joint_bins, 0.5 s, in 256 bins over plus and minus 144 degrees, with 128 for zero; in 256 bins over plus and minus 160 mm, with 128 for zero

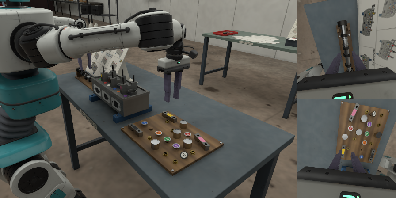R joints 110 59 -116 94 -80 81 -50, 478 -357 120, 0 0 -100, -99 15 0, 38. L joints 92 58 -98 91 -89 84 -65, 494 345 85, 0 0 -100, 99 -15 0, 45. Torso joints 358. Base. Camera -178 -865 504, 65 63 -43, 70 -71 1

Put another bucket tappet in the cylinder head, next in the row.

122 130 125 121 126 121 119 75 128 128 128 128 128 128 128 91 128 128 128 128
